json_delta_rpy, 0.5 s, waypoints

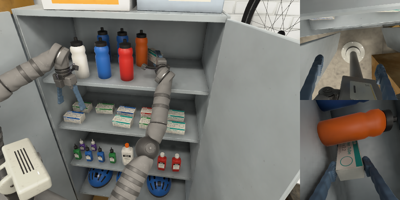R 846 -139 383, 87 50 0, 2 -3 100, 59. L 425 143 248, 0 0 -100, 0 -100 0, 124. Camera -138 -512 772, 78 33 -54, 39 -92 1

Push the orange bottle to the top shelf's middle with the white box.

{"right": {"position": {"x": 6.9, "y": 12.5, "z": 0.8}, "rotation": {"roll": -0.2, "pitch": -0.2, "yaw": -2.1}, "grip": 0.45}, "left": {"position": {"x": -0.1, "y": 0.1, "z": 0.0}}}
